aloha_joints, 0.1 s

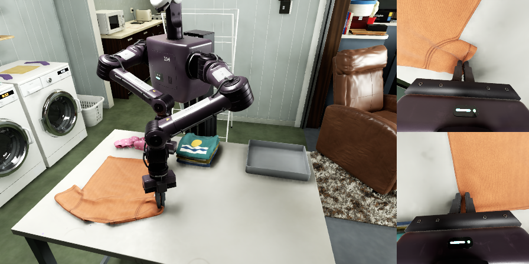R joints 92 -21 -113 90 -66 -15 -10, 337 176 816, 28 10 -95, 50 -86 5, 11. L joints 95 60 -117 100 -65 -10 14, 480 339 815, 12 9 -99, -90 43 -7, 4. Torso joints 703. Base. Camera 876 901 1513, -63 -59 -51, -67 74 -1
[1.654, 1.042, -2.041, 1.747, -1.134, -0.181, 0.248, 0.04, 1.612, -0.371, -1.980, 1.566, -1.150, -0.266, -0.171, 0.10, 0.703, 0.000, 0.000, 0.000]

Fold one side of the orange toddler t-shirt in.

[1.648, 1.042, -2.045, 1.740, -1.131, -0.178, 0.240, 0.10, 1.608, -0.372, -1.985, 1.561, -1.145, -0.265, -0.175, 0.09, 0.703, 0.000, 0.000, 0.000]
